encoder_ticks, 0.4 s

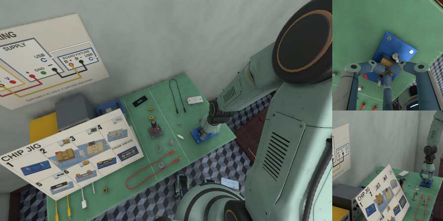R joints -7 27 134 -4 11 157, 318 42 23, -1 0 -100, -83 -56 0, 13, tips 0 -15 132, 13 7 132, -13 7 132. Torso joints 277. Base. Camera 38 219 709, 49 7 -87, 13 -99 0
1971,2359,3575,1999,2173,3830,13,0,-15,132,13,7,132,-13,7,132,277,0,0,2048

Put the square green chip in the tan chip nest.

1971,2361,3575,1998,2172,3831,20,0,-19,132,16,9,132,-15,9,132,277,0,0,2048
